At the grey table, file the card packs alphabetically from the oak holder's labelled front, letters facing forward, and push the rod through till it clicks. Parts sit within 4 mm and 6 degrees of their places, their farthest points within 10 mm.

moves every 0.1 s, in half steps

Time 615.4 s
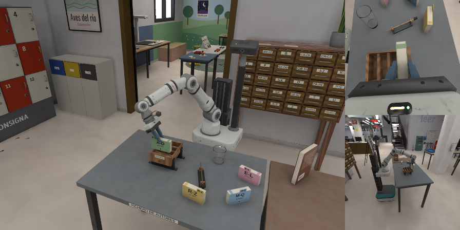C526 R487686543550583478460500408029e528614613

R498504499
hold
R500500500
R500500500
R499502502
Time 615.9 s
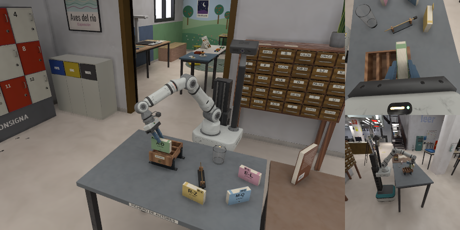C526 R487686543550584478460500408029e528615612

hold
hold
hold
R504500495
R506504492500500497500
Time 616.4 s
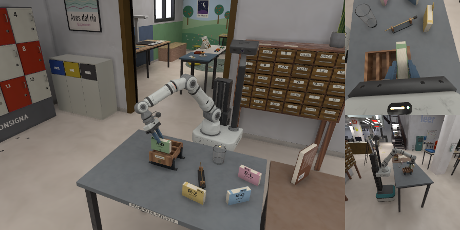C526 R487687543550584478460500408029e527615612

R506508492
R501512498
R500514503
R500516503
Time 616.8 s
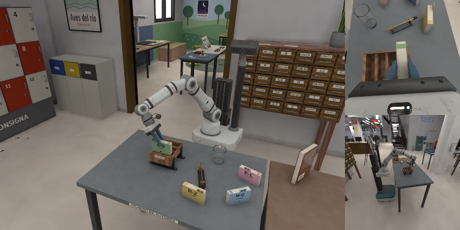C526 R487689542551583478460500408029e527616611

R500518500
R500520500
R500528500
R500536500
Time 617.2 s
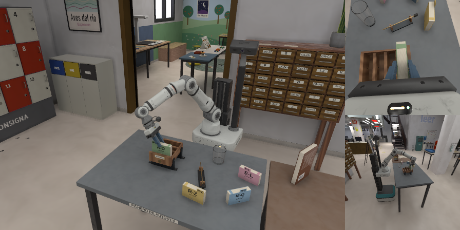C526 R487694542551583478460500408029e526617611

R500544500
R500544500
R499534502
R499520502
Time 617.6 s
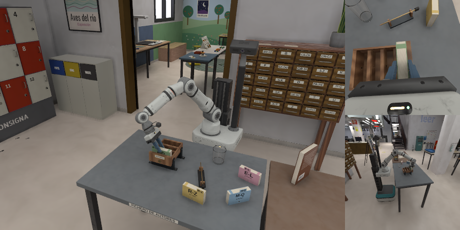C526 R487703542551583478460500408029e524619609

R500508500
hold
hold
R500498500
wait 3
R500500500500500500509
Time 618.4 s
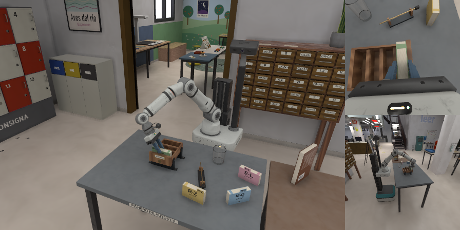C526 R487704542551583478460500408029e524619609

hold
hold
hold
R503496500
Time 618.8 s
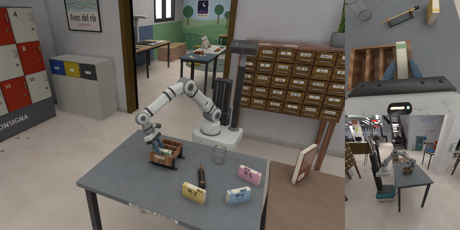C526 R487704542551583478460500408038e524619609

R510486500
R525478497
R546472490
R570474481502502501506
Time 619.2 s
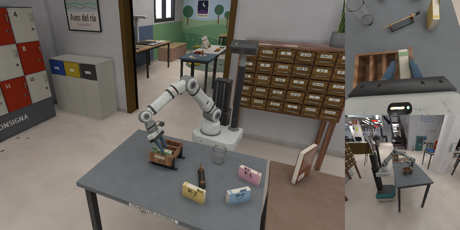C526 R494699540551583478460500408038e528616610

R590478471502504501500
R602484465500506503500
R606490461500508503500
R607494459502508501500
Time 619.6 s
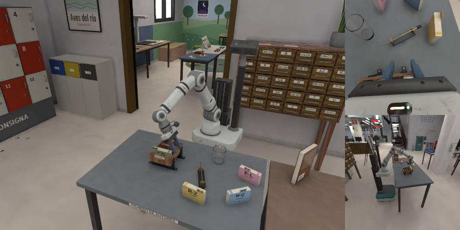C526 R515697533548584476455500411044e540608610

R607498459502508501500
R606500461500510503500
R606500463500510503500
R608502467503510502500
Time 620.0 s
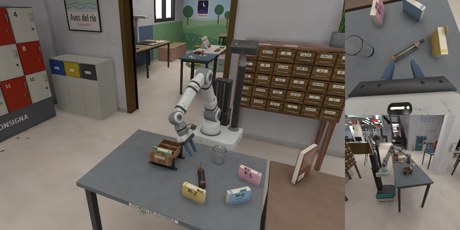C526 R537697525545586474449501414044e552603611

R609504473503510502500
R611506477500510503500
R612504483500510503500
R613508488500510503500
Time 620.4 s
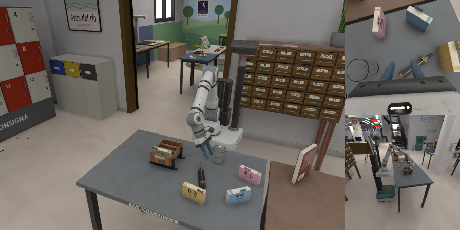C526 R561698521541587472443500418044e563600612

R613508491502510501500
R613510494502508501500
R612510495502508501500
R614512497502508501500
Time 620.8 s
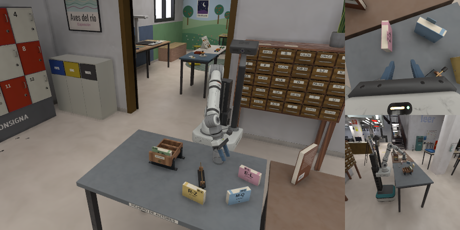C526 R584701520537588471438500422044e573598614

R612514495500508503500
R606516493500506503500
R593516491500504500500
R574514489500504500500
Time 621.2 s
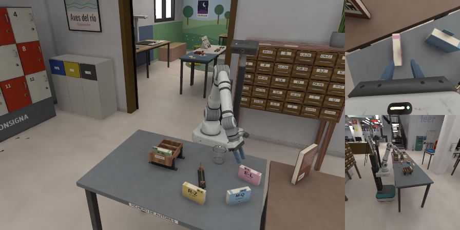C526 R605704518535589469435500424044e581598613

R553512490
R536512492
R520508493
R511504496
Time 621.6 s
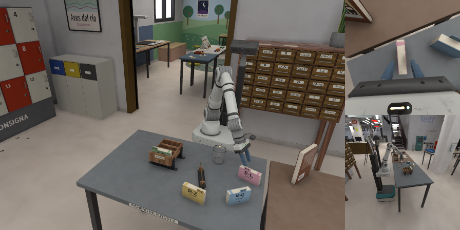C526 R612706517534589469434499425044e584599610

R504502498
R503502500
R501502498
hold
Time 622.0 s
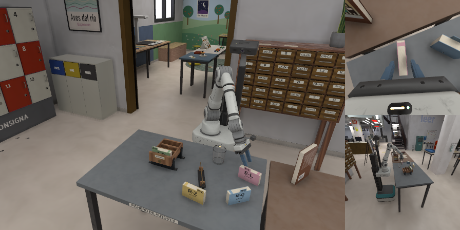C526 R612707516534589469434499425044e584600609

hold
R505508496501500498497
R510516493501500498496
R514530488
R518540486498500499500
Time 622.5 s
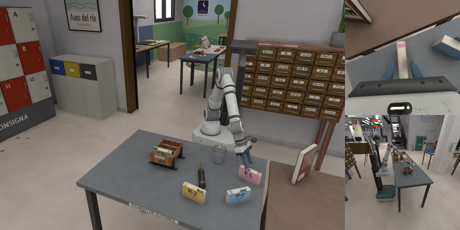C526 R614710515535589470434500425040e585601606

R514546488498500499497
R508542493
R502530497500500500497
R503518500
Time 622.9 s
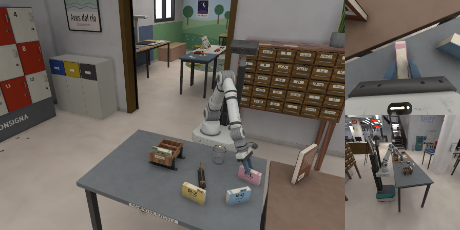C526 R616718513535588469434500425034e586605600

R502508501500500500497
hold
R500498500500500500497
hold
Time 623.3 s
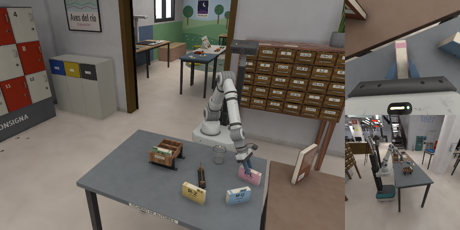C526 R616719514535588470434501425030e586605600

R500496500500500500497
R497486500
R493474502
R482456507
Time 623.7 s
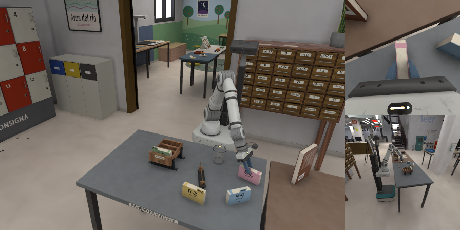C526 R616717513535588470434500425029e586604601

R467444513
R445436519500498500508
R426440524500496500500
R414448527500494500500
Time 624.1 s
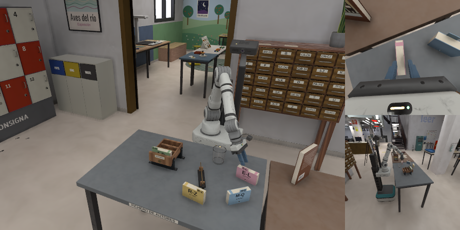C526 R606705517536588470435500424028e581599610

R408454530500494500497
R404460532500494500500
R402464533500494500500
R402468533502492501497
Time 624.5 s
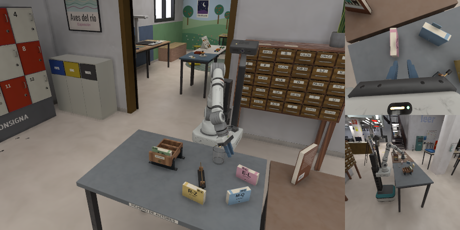C526 R586696523538588471439500421025e575596619

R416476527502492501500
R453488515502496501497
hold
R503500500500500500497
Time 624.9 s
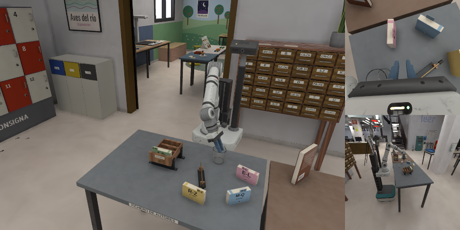C526 R575693527538588473441501419019e572595621

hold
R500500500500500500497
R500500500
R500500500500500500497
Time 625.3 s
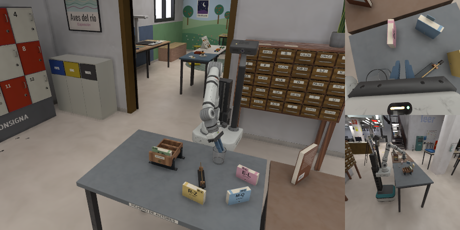C526 R575693527539588473441501419013e572595621

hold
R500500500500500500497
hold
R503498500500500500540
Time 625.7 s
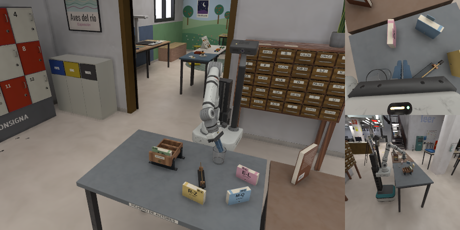C526 R575693527539588473441501419004e572595621

R514498498
R529498495500502500500
R555500487502506501500
R580502481502508501500
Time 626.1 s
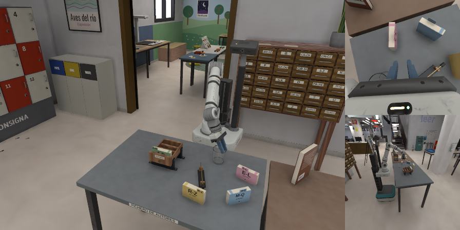C526 R581693525538588473440501420029e574595621

R599510480500508500500
R604520479498508499500
R593532478500506497500
R578542477500504497500
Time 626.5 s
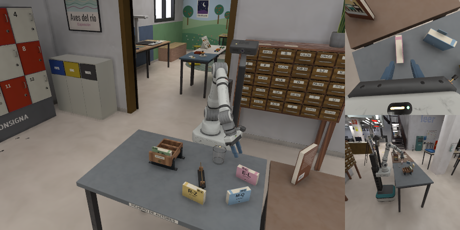C526 R601697521536588471436501423044e580596618

R553546480
R534542486
R517530491
R509520495
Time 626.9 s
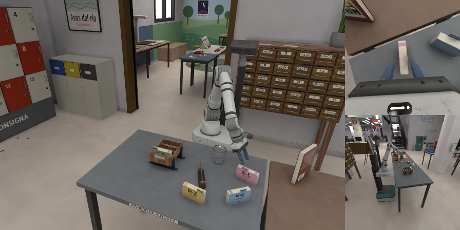C526 R609705518537588470435501424044e583599611

R504510498500502500500
R503504500
hold
R500500500
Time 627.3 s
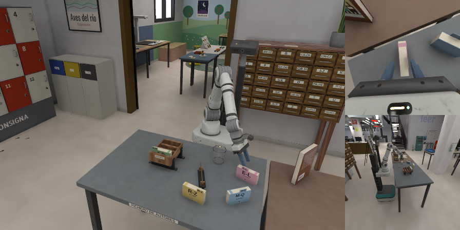C526 R610707518536588470434501425044e583600610

hold
hold
R502506497500500500497
R506516492499500502496
R511532486
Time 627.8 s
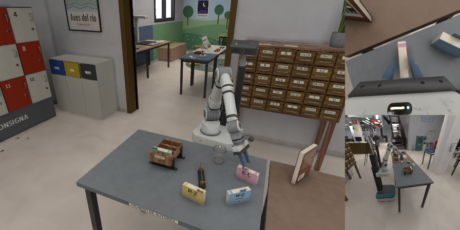C526 R611709516536588470434501425040e583600608

R515542484499500502497
R513544487
R506538492498500499497
R502526497
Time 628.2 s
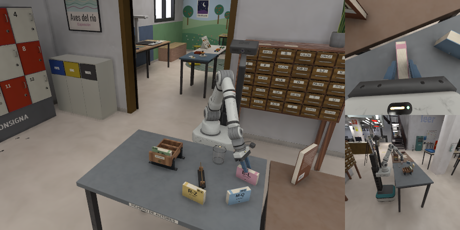C526 R613718514536588469434500425034e585604602

R500516500500500500497
R502508501
R500504500500500500497
R500500500
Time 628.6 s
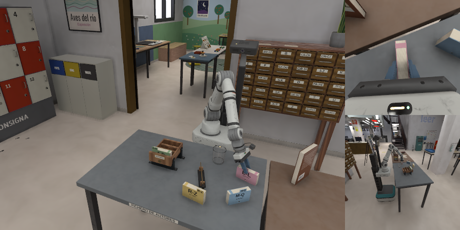C526 R613719514536588469434500425030e585605600

hold
R500498500
R497486500
R493472502
R481454508
R465440513500498500500
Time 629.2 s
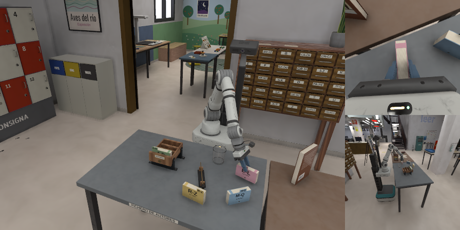C526 R611714515536588469434500425030e584603604

R440434519
R420436525500496500500
R408444530500494500500
R404450532500492500500
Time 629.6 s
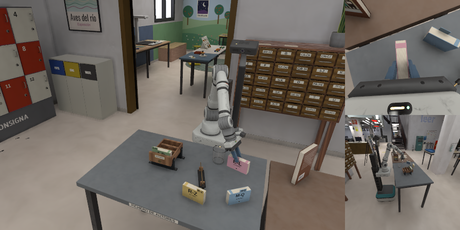C526 R596702519537588470437500423030e578598614

R400458534500492500500
R398464535500492500500
R396468534500492500500
R396472534500492500500
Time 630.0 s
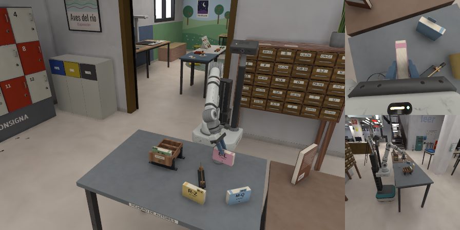C526 R576694526539588472441501419030e572595621

R395476535500490500500
R394478537500490500500
R394480537502490501500
R394484537502490501500
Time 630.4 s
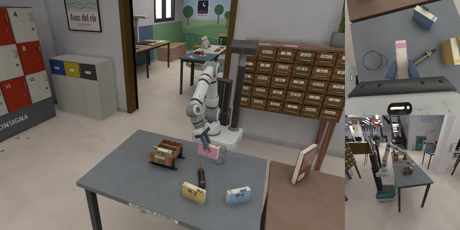C526 R554689534541588475447501415030e565595623

R392486535500490500500
R392488535500492500500
R392490535500492500500
R392494535500492500500
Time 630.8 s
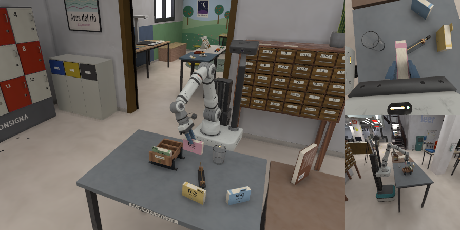C526 R532686541542588478452501412030e557597623

R392496535500492500500
R392500535500492500500
R396504534500492500500
R400510532502494501500
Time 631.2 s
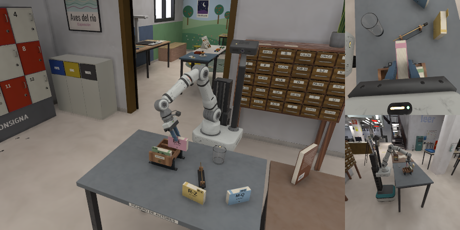C526 R509686548544588480458501409030e546601620

R415514528500496503500
R433516524499498502500
R455516516500498500500
R473516509
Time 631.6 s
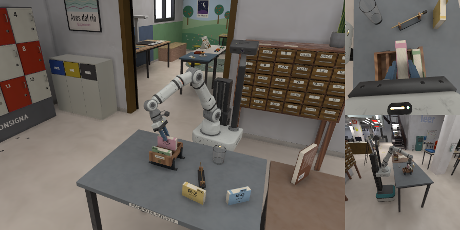C526 R495689553544588482460501408030e537606619

R485514503
R493508502
R499504502
R500502500
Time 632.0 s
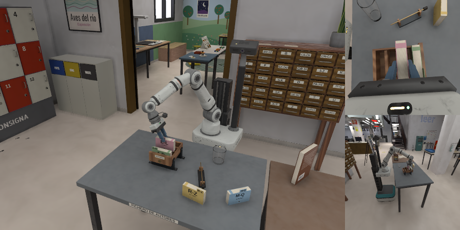C526 R492692553544588482460501408030e535607618

R500502500
R500502500
hold
hold
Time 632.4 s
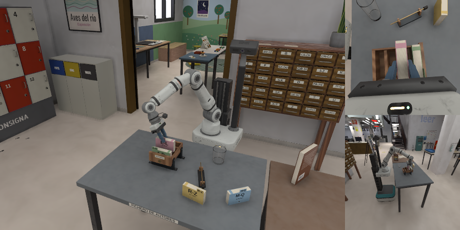C526 R492692553544588482460501408030e535607618

hold
hold
R500500500497500500500
R500506500
R499510502
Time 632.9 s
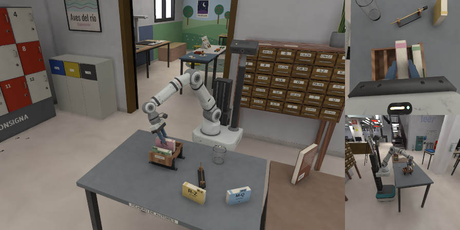C526 R493693553544588481460500408030e535607618

R500512500
R500514500
R500520500
R500526500
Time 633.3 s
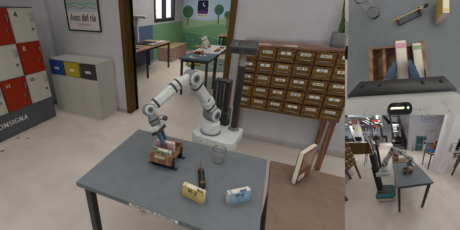C526 R492697553544588481460500408030e534608618

R500534500
R500536500
R499530502
R499520502
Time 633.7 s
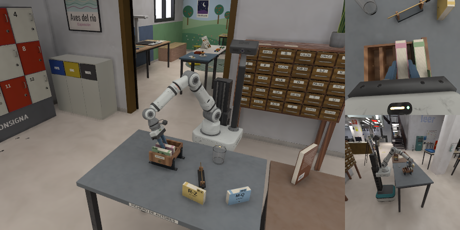C526 R492704553544588481460500408030e532610616

R502508501
hold
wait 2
R500500500500500500509
hold
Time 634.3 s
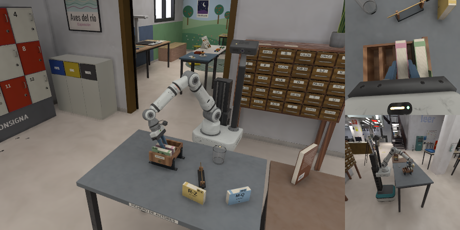C526 R492705553544588481460500408030e532610616

hold
hold
R500498500
R503488500
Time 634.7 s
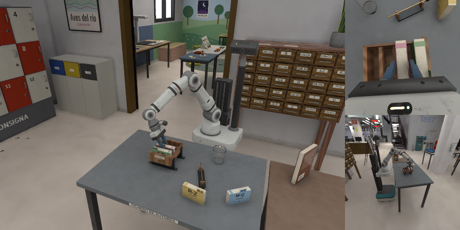C526 R492705553544588481460500408039e532610616

R509476495502502501500
R523466483508514503500
R542464469512528507500
R560468455515542509500
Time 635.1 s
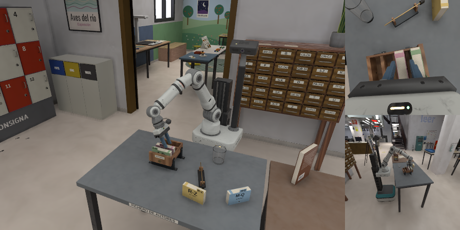C526 R498698549538590481448504415039e537607617

R571474446517550511506
R576482440516554512500
R578488439516554512500
R579494440513556513500
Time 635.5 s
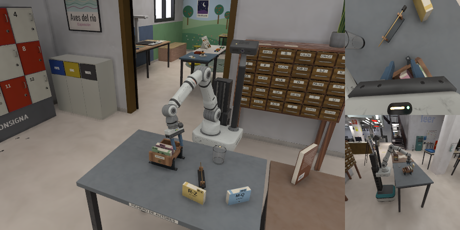C526 R514695536522596480419506441045e551601617

R579498440510556513500
R579500440507558510500
R579500440504558511500
R578502439504556511500
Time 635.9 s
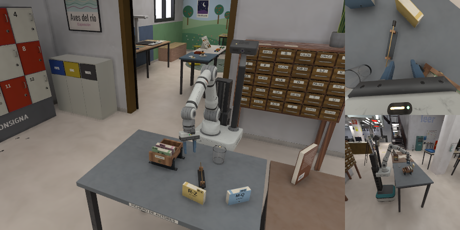C526 R531695524505598480402500478045e561599614

R576502440501556511500
R575506442499556512500
R574506443497554510500
R575506442494554511500
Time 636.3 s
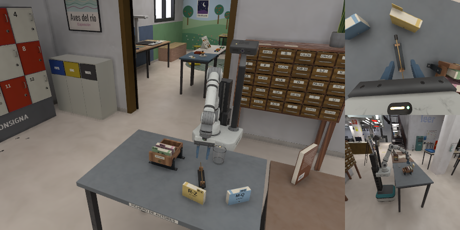C526 R547696512488597481402492517045e569601608

R575508442491556511500
R578510441489556511500
R578510441489556511500
R578510439486556512500
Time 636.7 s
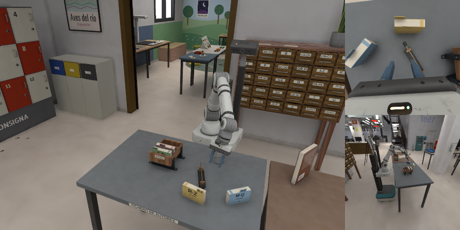C526 R563698500472594482417486554045e578606598

R578512439483556512500
R578514439480554513500
R576514440479552514500
R574516441477552513500
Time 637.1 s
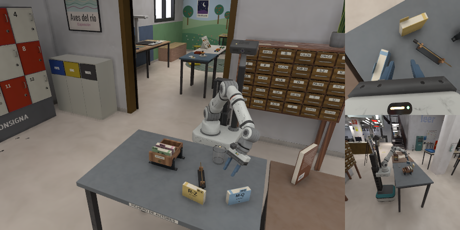C526 R579701487456588483445488583045e589617585

R571516444477548513500
R562516449479542511500
R550516458480532510500
R536514470487520507500
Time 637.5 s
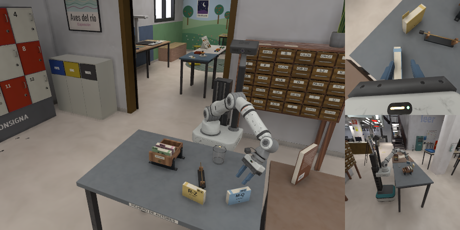C526 R591704477445582485471498596045e599631574

R523512480493510502500
R513508487497504500500
R505506494
R502504497
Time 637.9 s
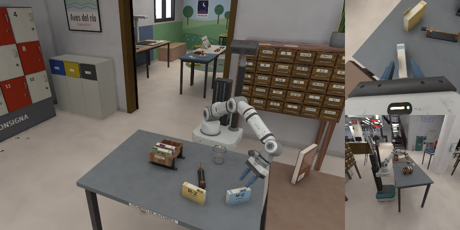C526 R593706475444581485474500596045e602637571

R501504498
hold
R498502499
hold
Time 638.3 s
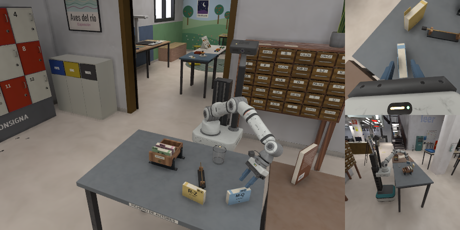C526 R593707474444581485473500596045e602637571

hold
hold
R496506499500500500497
R491514495
R485530493
